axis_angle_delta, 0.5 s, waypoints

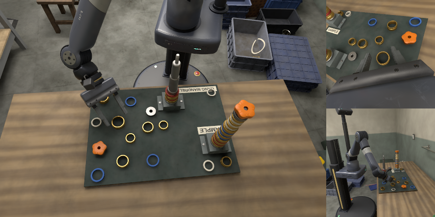R 558 -154 65, 49 58 -65, 77 -64 1, 60. Base. Camera 820 31 674, -47 -5 -88, -18 98 4

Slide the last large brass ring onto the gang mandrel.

position: 0.0 0.2 -3.5; rotation: 0.42 0.82 0.39 0.1
base: 0.0 0.0 0.0
